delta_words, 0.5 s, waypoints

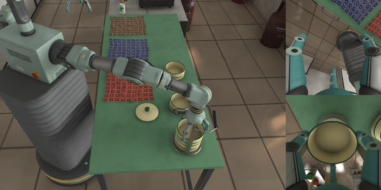R 244 922 618, 0 100 0, 61 0 80, 126, tips 0 -74 147, 61 33 147, -61 33 148. L -404 706 1409, 0 100 0, 90 0 -44, 142, tips 0 82 147, 71 -41 147, -71 -41 147. Base. Camera 1847, 1 74 67, 100 -1 0

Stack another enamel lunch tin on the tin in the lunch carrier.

R down 2 cw 1 close 15t500519503i477484501m523485502 L right 0 tipaway 0
